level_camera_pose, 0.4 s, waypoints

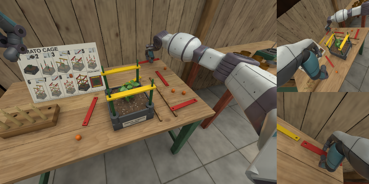R 94 451 873, 0 100 3, -32 -3 95, 9, tips 24 37 133, 27 75 135, 9 56 79. L -248 99 165, 0 100 0, -21 0 -98, 23, tips 24 -28 133, 25 -89 135, 9 -54 93. Base. Head -32 43. Camera 494, 0 68 73, 100 0 0
R523613468500600503468497595009t500500500i500500500m500500500 L438525291500600500479500402023t500500500i500500500m500500500 B500500500 E500500

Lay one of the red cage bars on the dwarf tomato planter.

R519590439497600502433497574000t501510496i501491495 L438525291500600500479500402024i500499500 E501500
